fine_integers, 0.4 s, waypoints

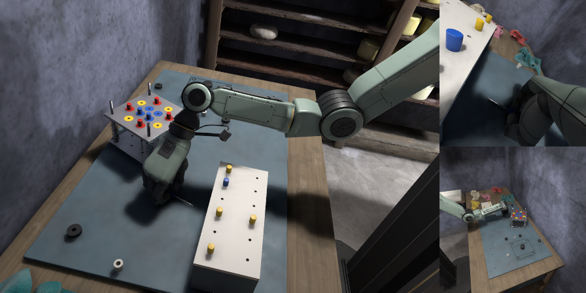R 689 200 891, 0 0 -100, 39 92 0, 1, tips 22 41 129, 24 69 131, 8 52 89, -13 48 80. Base. Camera 547 664 1493, 5 -75 -66, -98 -17 12
68916,19992,89112,-6321,-30754,70,107,2217,4052,12903,2437,6908,13073,773,5231,8940,-1329,4826,7955,0,0,0

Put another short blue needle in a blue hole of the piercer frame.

68925,19982,89981,-6320,-30752,70,0,2244,4418,12716,2511,6504,12934,777,5241,8296,-1329,4830,7483,1,0,0
